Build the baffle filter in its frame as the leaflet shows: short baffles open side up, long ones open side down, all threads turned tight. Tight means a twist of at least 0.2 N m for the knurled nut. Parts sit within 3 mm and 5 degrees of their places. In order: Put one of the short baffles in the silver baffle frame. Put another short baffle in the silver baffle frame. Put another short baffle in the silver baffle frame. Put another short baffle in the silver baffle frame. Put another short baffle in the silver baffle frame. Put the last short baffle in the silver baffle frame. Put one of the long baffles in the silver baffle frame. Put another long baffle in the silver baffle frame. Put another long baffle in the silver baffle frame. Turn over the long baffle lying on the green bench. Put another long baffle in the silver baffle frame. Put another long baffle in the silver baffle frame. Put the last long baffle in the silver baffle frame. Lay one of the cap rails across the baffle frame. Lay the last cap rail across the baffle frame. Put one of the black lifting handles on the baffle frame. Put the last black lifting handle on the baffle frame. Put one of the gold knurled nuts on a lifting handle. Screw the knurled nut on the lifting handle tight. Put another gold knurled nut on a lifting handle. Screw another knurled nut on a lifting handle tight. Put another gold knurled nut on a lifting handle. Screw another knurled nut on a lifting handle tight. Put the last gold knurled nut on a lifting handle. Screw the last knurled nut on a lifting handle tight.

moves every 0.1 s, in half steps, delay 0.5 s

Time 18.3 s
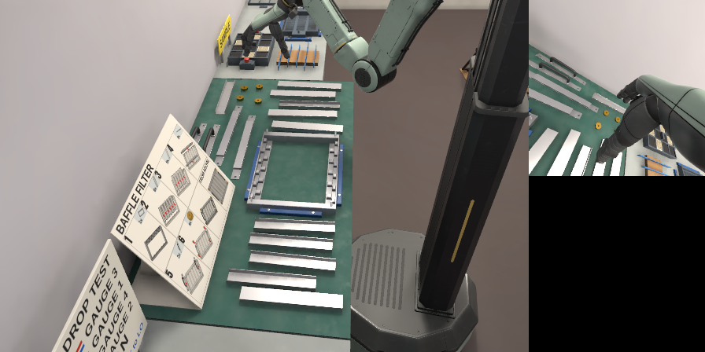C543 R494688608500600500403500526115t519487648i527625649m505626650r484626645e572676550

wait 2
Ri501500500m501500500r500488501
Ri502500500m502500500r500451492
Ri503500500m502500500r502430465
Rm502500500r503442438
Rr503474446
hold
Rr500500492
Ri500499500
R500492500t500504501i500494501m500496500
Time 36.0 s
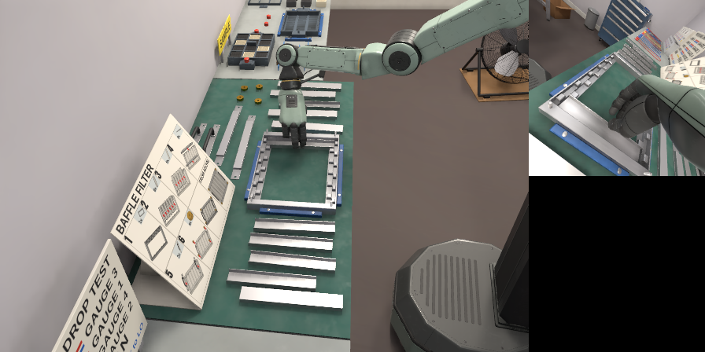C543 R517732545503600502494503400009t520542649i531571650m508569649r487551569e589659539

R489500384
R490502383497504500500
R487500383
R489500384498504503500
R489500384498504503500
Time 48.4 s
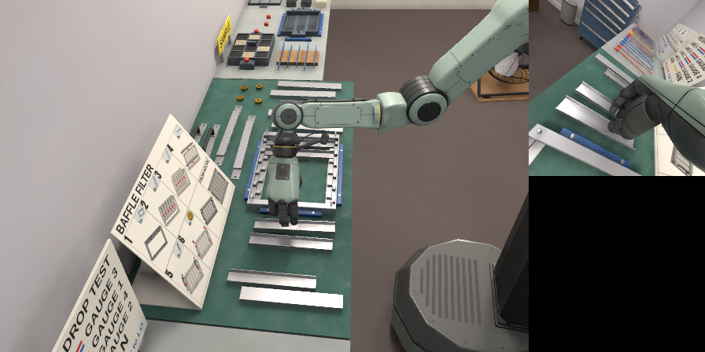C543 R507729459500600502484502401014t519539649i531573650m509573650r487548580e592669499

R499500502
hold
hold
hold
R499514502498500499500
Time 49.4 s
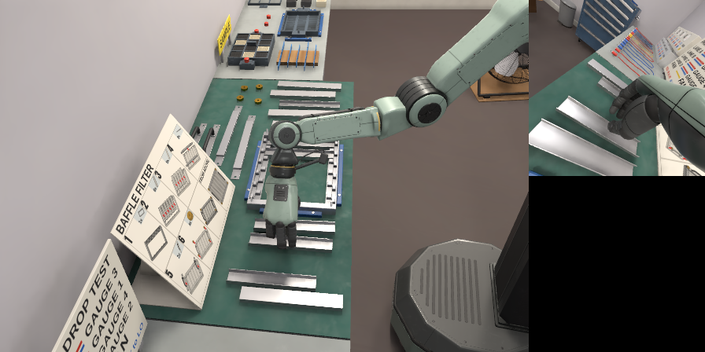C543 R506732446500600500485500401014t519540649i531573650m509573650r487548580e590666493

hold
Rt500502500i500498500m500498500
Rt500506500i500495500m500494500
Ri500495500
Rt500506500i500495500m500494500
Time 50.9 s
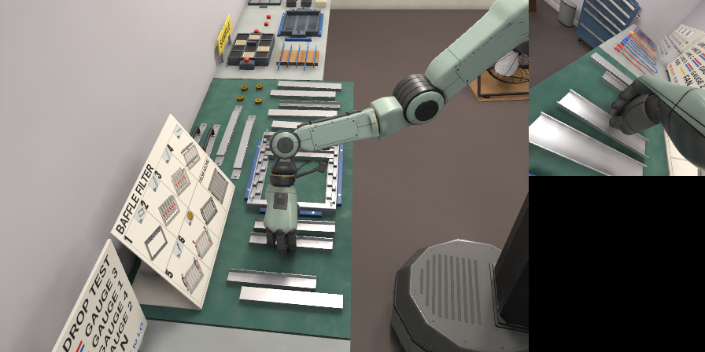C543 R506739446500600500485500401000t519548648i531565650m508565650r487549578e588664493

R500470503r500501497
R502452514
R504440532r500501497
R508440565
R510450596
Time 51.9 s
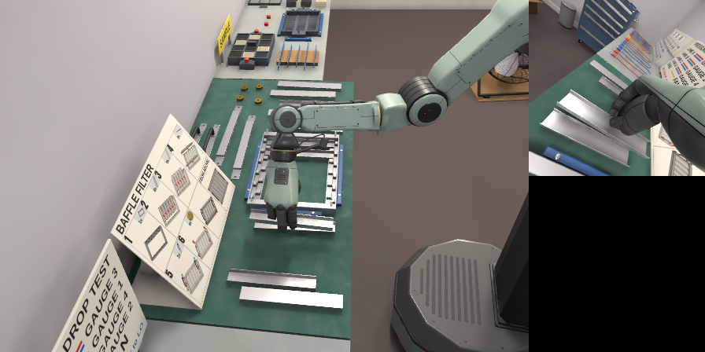C543 R507725457499600500485499401000t519548648i530565650m508565649r487550569e592668497

R513502620
R513506617
R512512611
R512522594
R507530573
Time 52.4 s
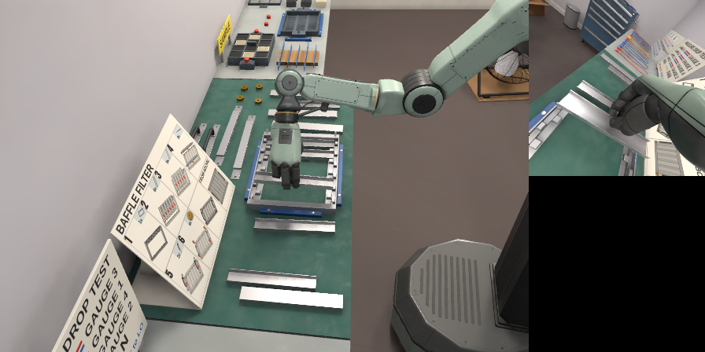C543 R510721489499600499486499401000t519548648i530565650m508565649r486552568e595671511

R503532544
R502528521
R503518507
hold
hold
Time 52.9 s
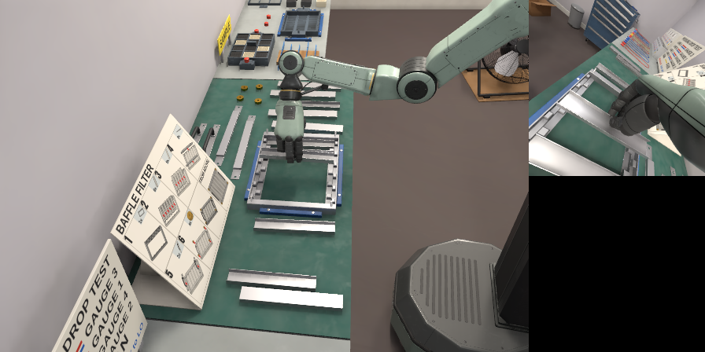C543 R514725518500600499486499401000t519548648i530565650m508565649r486552568e596670525

hold
hold
R498504499505498496500
R497508498507498493500
R497512498
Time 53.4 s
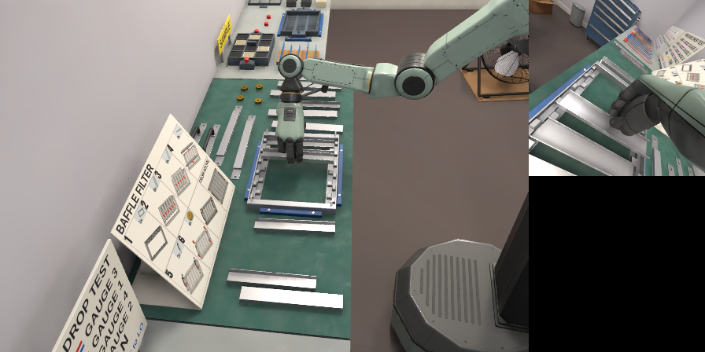C543 R514730523500600499486499401000t519548648i530565650m508565649r486552568e595669528

R498516499
R501518498
R500516500
R500514500
R500514500
R500514500
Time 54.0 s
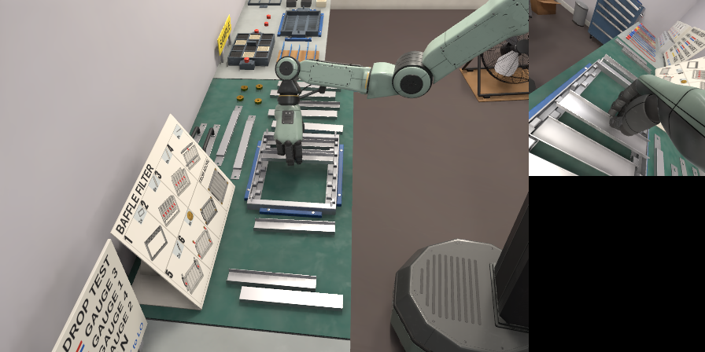C543 R514731522503600503487503401000t519548648i530565650m508565649r486552568e593667527

R500512500
R502508501
R500506500
R500502500
hold
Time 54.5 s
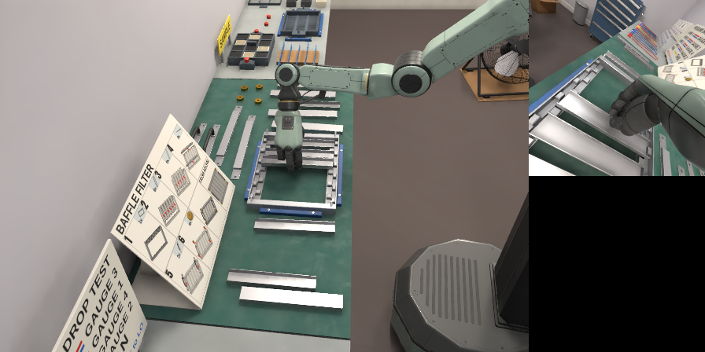C543 R514736522503600503487503401000t519548648i530565650m508565649r486552568e592666527

Rt499508497i499496498m500497499
hold
hold
R500500500t500504499i500498500m500498500
Rt501500500i500500501m499500500
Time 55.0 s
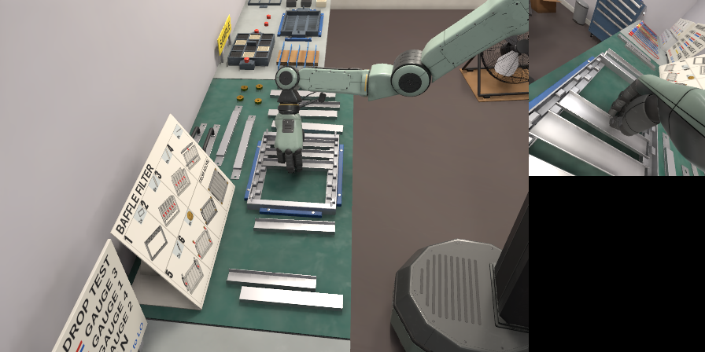C543 R514739522503600503487503401000t519548648i530565650m508565649r486552568e592666527

Rt500499500m500501500
R500498500i500501500
R500494500t500499499i500501499m500501499
R500486497t500499500i500502499m500501500
R500468490t500495500i500505500m500505500r500500501
R501458478i500506500m500506500r500498505
R496464443t501495500r500499506
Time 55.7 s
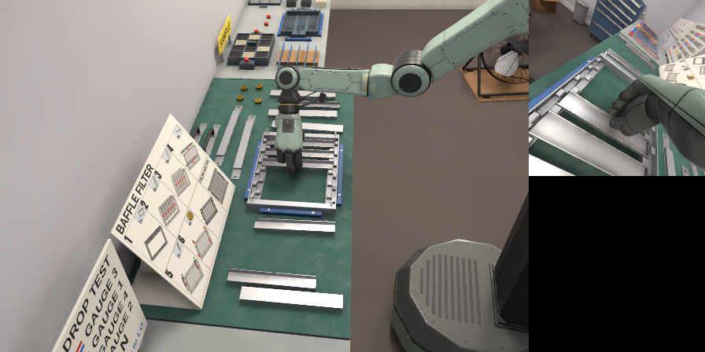C543 R514739522503600503487503401000t519547648i530565651m507566650r486552568e592666527

R493476409500498500500r500499506
R493488392499498502500t501498501r500499506
R492498387r500498505
R492500387497498500500r500498504
R493500389496498502500
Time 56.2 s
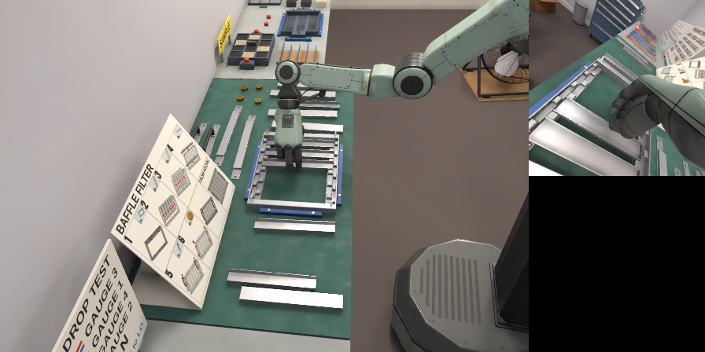C543 R514732520503600503487503401009t519543648i530570650m508570649r487552569e593668526

R492500391
R494500395496500502500m501500501
R494500408
R493504427
R496510450
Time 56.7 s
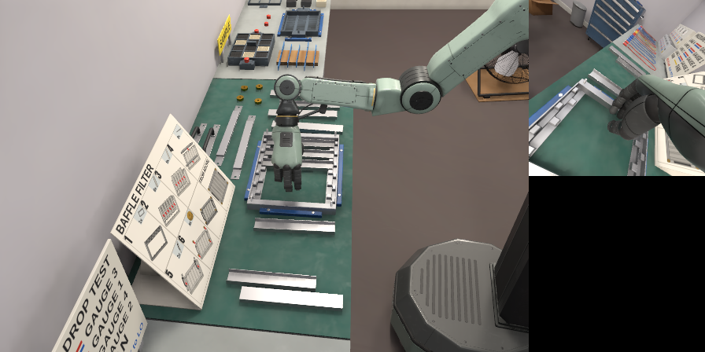C543 R511729491502600502488503401014t520539649i530572650m508572649r487549579e594671513

R498514472498500503500
R499510487
hold
hold
hold
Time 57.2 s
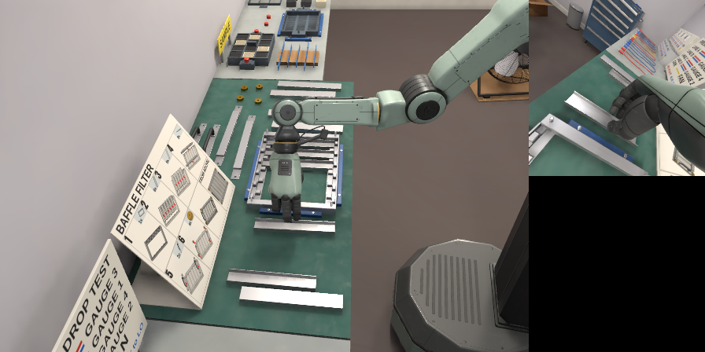C543 R509729464501600501489501401014t520539649i530572650m509573650r487548580e593669501

hold
R500514500
R501530498
R501536498
R500532500500498500500
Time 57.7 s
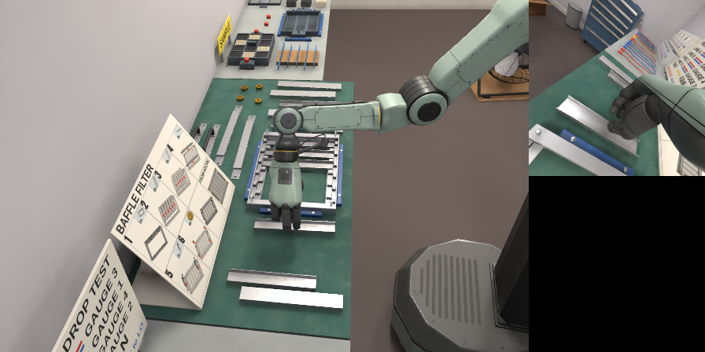C543 R509731460500600500489500401014t520539649i530572650m509573650r487548580e593669500

R500518500
R500504500500500500500
hold
hold
Rt500502500m500497500
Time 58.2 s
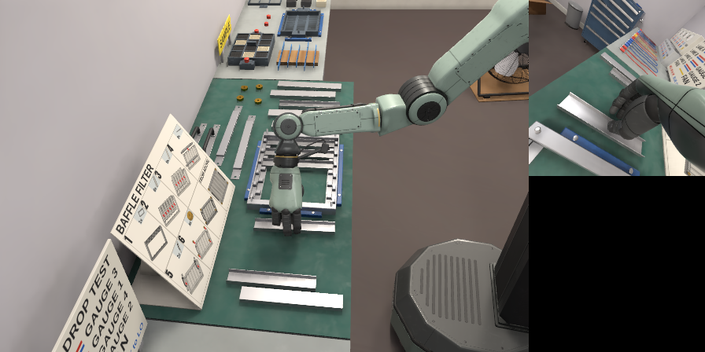C543 R509737460500600500489500401014t520539649i530572650m509573650r487548580e592669500

Rt500506500i500496501m500494500
Rm500494500
Rt500506500i500495500m500494500
Rt500505499i500494499m500499499
Rt500505500i500494500
Rt500502499i500499499m499497498
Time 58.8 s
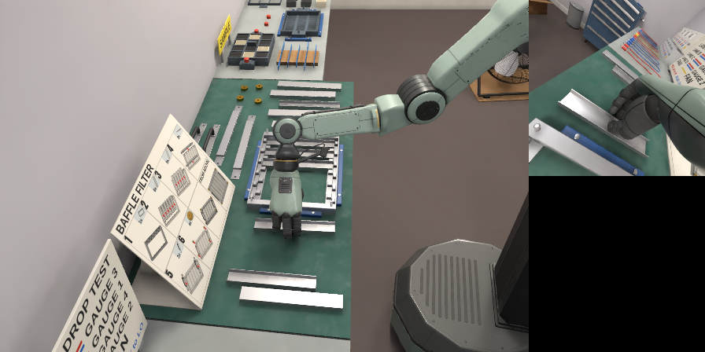C543 R509739460500600500489500401012t520540649i530572650m509571650r487548580e592668499

Rt500505498i499498498m499494498r500500498
Rt501509496i499496497m499493498r500500496
hold
Rm500496498r500500496
Ri499497499r500500497
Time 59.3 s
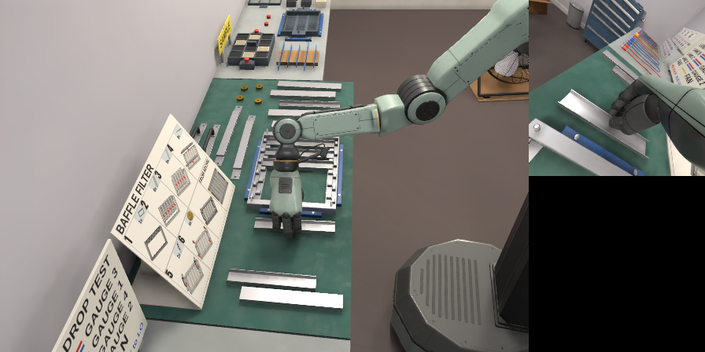C543 R509739460500600500489500401000t520547649i531566651m509567650r487548580e592668499

Rr500500497
Rr500501497
R500498500
R500486500r500501497
R500470503
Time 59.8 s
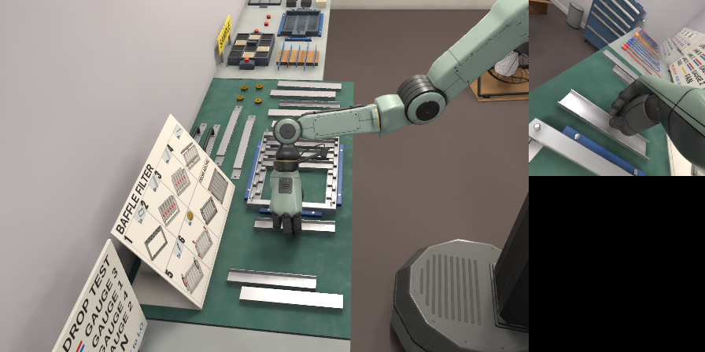C543 R509739460500600500489500401000t520548648i531565649m508564649r487548574e592668499

R501448513r500501497
R502434528
R504436560500502500500
R507446591t500508497r500502499
R506468612
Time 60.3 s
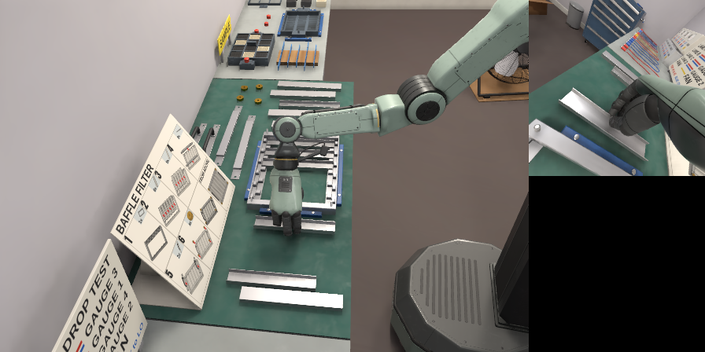C543 R509737460500600500489500401000t520548648i530565649m508564649r487550570e592669500

R506488619500502497500
R507502618
R507510611501502498500
R506522595
R504530574
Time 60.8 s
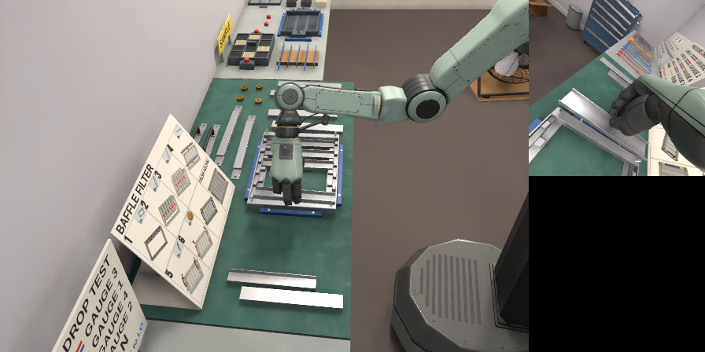C543 R510721476499600500488500401000t520548648i530565649m508564649r487552567e595671505

R502534546
R501530520
R501518506
hold
hold
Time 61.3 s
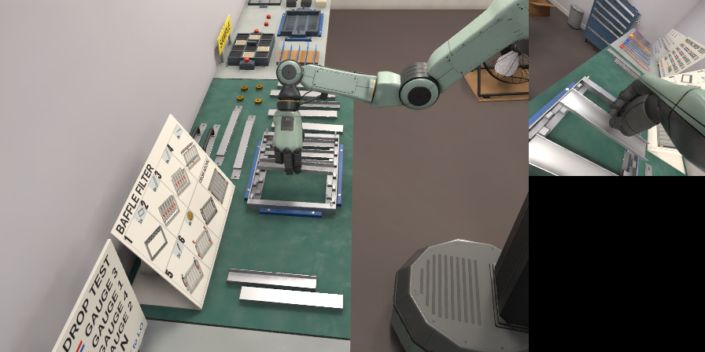C543 R512724505500600499487499401000t520548648i530565649m508564649r487552567e595671519

hold
hold
R500504497506496499500
R501508496508492499500
R500512497506494499500
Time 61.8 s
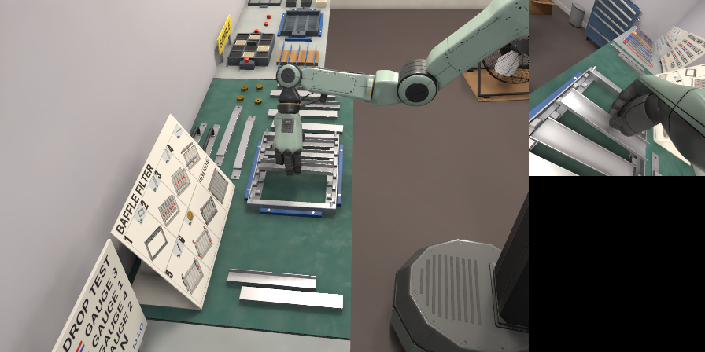C543 R512730510500600500487500401000t520548648i530565649m508564649r487552567e595670522

R500516500503498500500
R502518501
R502516501
R500514500
R500512500
R501514498
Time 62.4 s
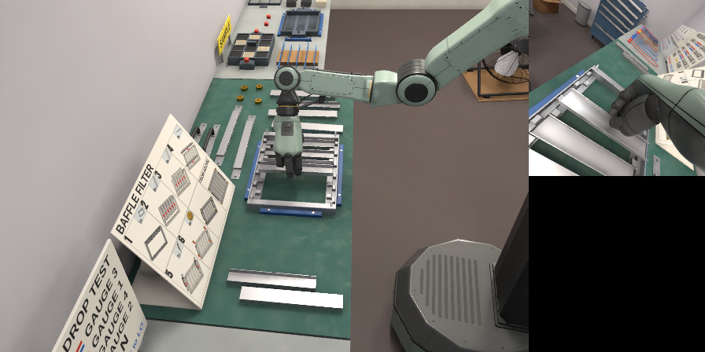C543 R512732509501600504490504401000t520548648i530565649m508564649r487552567e594669520

R500514500
R500510500
R500504500
hold
hold
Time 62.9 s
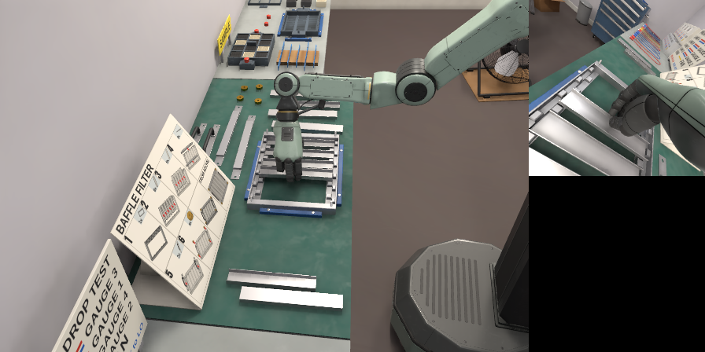C543 R512736509501600504491504401000t520548648i530565649m508564649r487552567e593669520

Ri500498499m499495498
hold
R500500500
hold
hold
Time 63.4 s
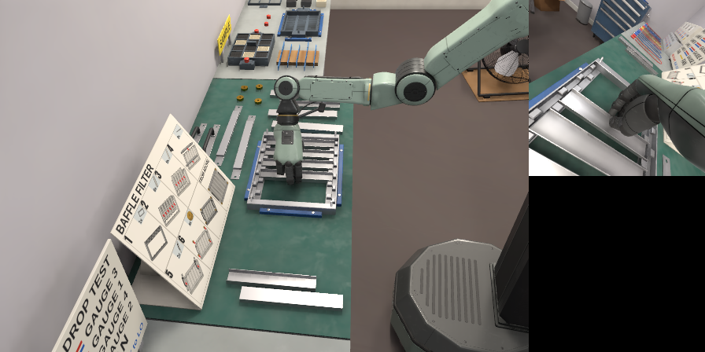C543 R512738509501600504491504401000t520548648i530565649m508564649r487552567e593668520

Rt500506498i500498500m500497499
Rt500502500i500499500m500499500
Rt500499500i500501500m500501500
hold
R500494500i500501500
R502484501500502500500t500499500i500501500m500501500
R503468510500508500500t500497500i500503500m500503500
R504458522500518500500t500495500i500505500m500507500r500498504
R508464545500540500500t500495500r500497507
R511478564498558499500r500497508
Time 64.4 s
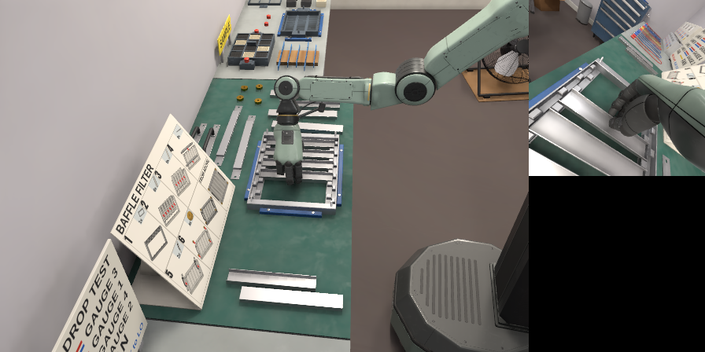C543 R512738509501600504491504401000t519546648i531566649m508565649r487552567e593668520

R513490575498564499500i500501501r500499507
R513498578500566500500t500499501i500501501r500499505
R513502575499568502500r500500503
R513500575500568503500r500500502
R513500575502568501500
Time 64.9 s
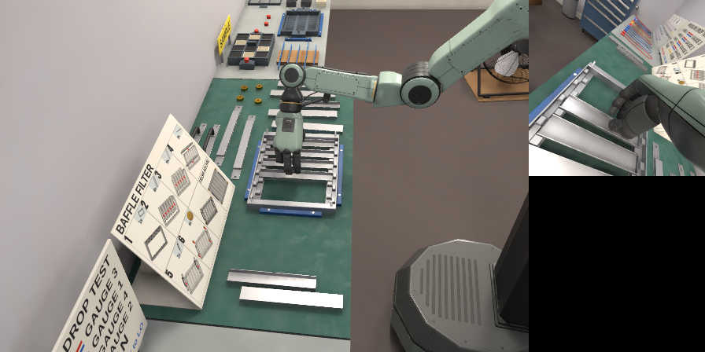C543 R513730515501600504474504404010t519542648i531571649m508571649r487550571e599673522

R513502575500568500500
R513502575502568501500
R513500575502566501500
R513500575502566501500
R513502575503568500500
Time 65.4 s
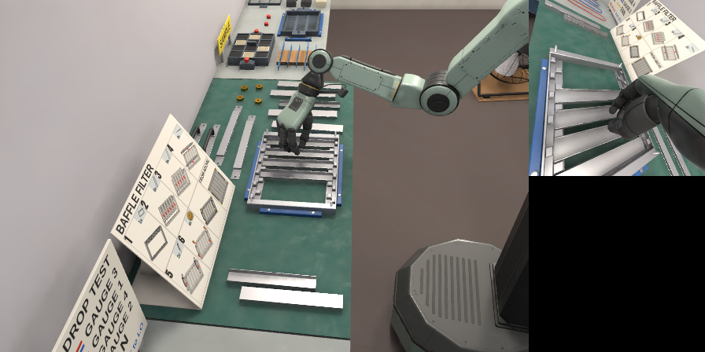C543 R517729536503600501421503438013t519540649i531572650m508572649r487549579e615682525

R513502575503568500500
R512500577504568501500
R513502575503568500500
R513502575503566500500
R513500575503566500500
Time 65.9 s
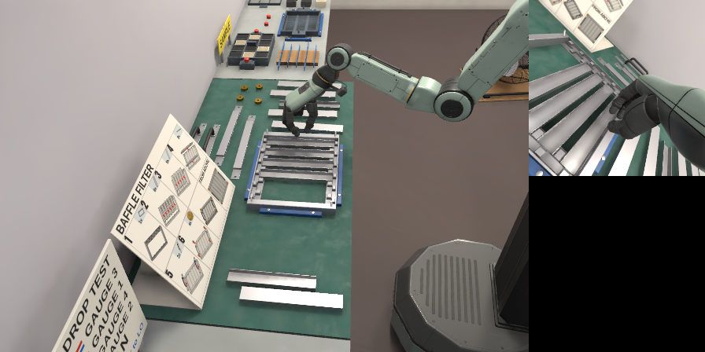C543 R520729556502600498400502499013t519540649i531572650m508572649r487549579e625687524

R511500574503568500500
R511500574503568500500
R513500575504568498500
R513500575504566498500
R511500571504564498500
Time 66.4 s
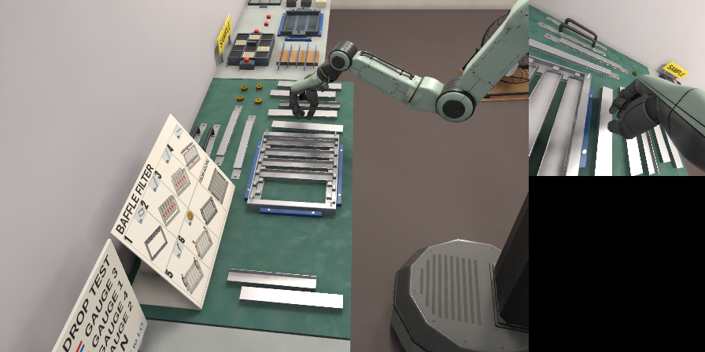C543 R524729578501600498420502560013t519540649i531572650m508572649r487549579e625687525

R509502563504558498500
R508504555504548498500
R507510539501534498500
R504514525501522498500
hold
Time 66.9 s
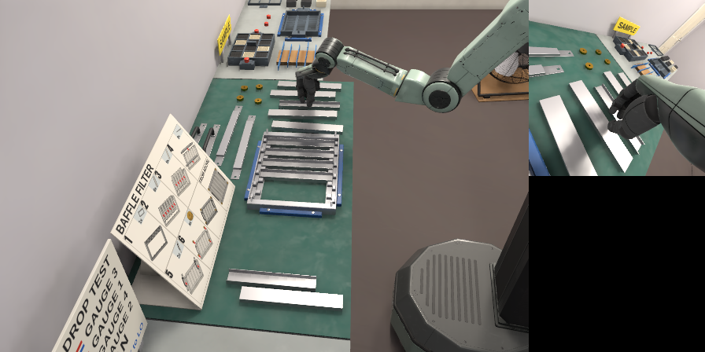C543 R528729598499600498473502596013t519540649i531572650m508572649r487549579e616681530

hold
R500500500500500500500
R500500500
hold
hold
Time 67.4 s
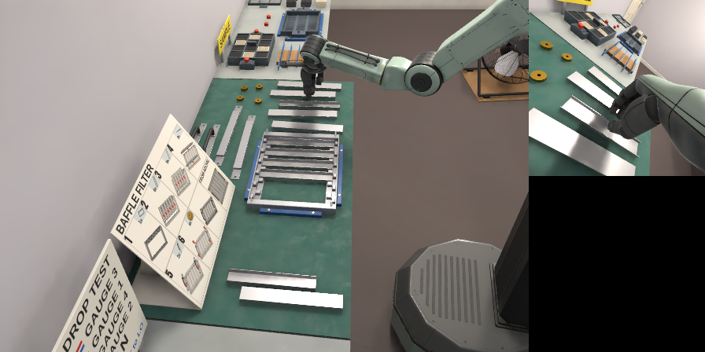C543 R530731612500600499513501599013t519540649i531572650m508572649r487549579e605673538

hold
R501510498
R504520498503502500500
R504524498
R501524498
R500524500
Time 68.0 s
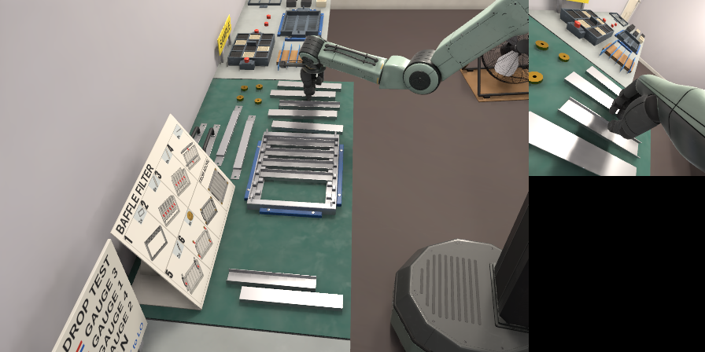C543 R530731612500600500514501599013t519540649i531572650m508572649r487549579e604672538

R499520502
R500512500
hold
Rm500501501
hold
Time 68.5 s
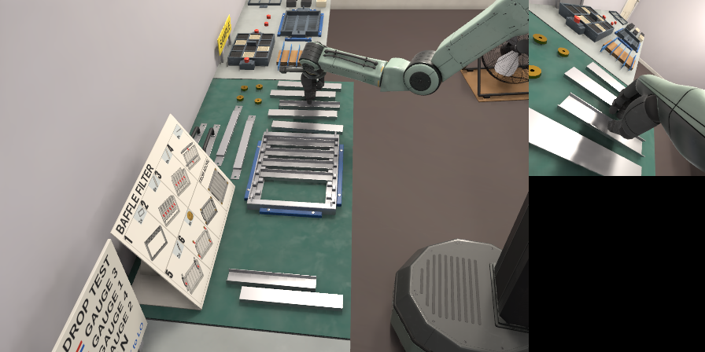C543 R530736612500600501515499599013t519540649i531572650m508572649r487549579e605672538

Rt500503500i500497500m500499501
Rt500506500i500494500m500496500
Ri500494500m500494500
Rt500506500i500493500m500494500
Rt500506499i500498499m500494499
Rt501503499i499497499m500499499
Rt501505498i499496498m500498498r500500498
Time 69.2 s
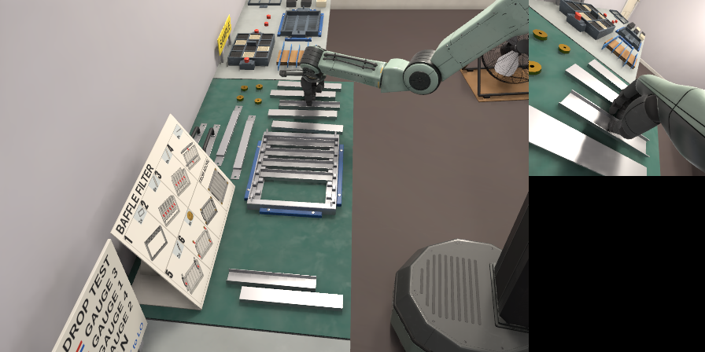C543 R530739612500600501515499599013t519540649i531572650m508572650r487549579e604672538

Rt501508497i499494498m500496498r500500496
R501500498m500496498
R500488500t501508497i499494498m500495498r500500497
R498474499r500500497
R497454490r500500497
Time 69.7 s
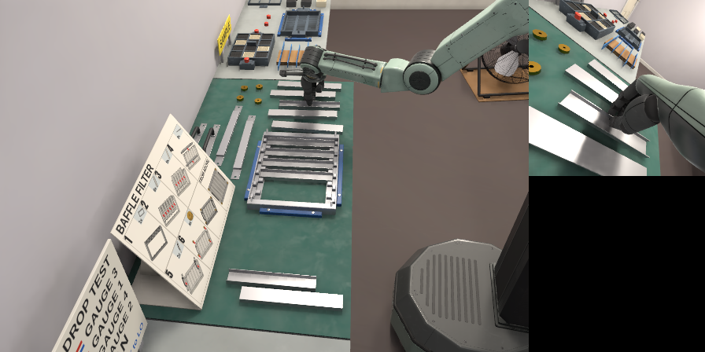C543 R530739612500600501515499599000t519548649i531566650m508566650r487549579e604672538

R499440474r500501497
R498440444r500501497
R494448415
R491464398498500499500r500501497
R492482391
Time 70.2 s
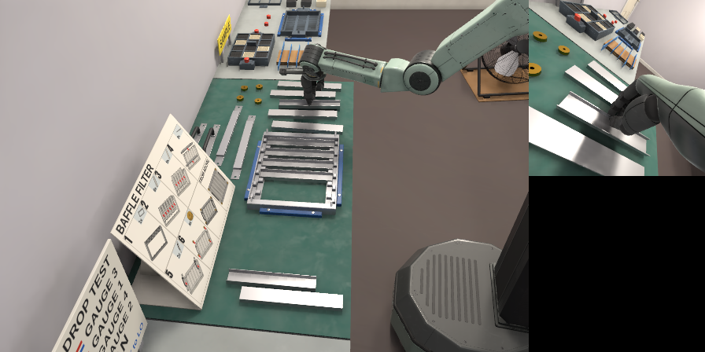C543 R530736612500600501515499599000t519549648i531565650m509566650r487549574e605673538

R491494388
R491498388r500501498
R493500389
R491500395
R493500409
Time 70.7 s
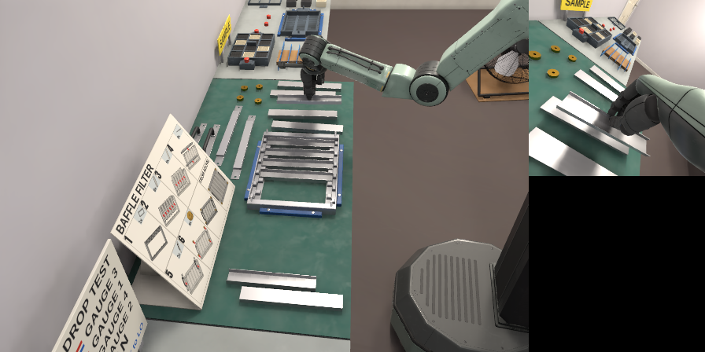C543 R529722594499600501514499599000t519549648i531564650m509566649r487550570e607677529

R495500425
R495500445
R497500463
R498500482
R499500494
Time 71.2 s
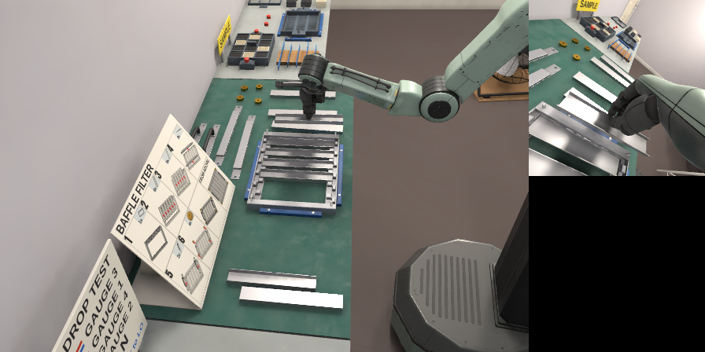C543 R527721564500600501514499599000t519549648i531564650m509566649r487551567e610681516

R500500500497498500500
hold
R500498500500500500500
hold
hold
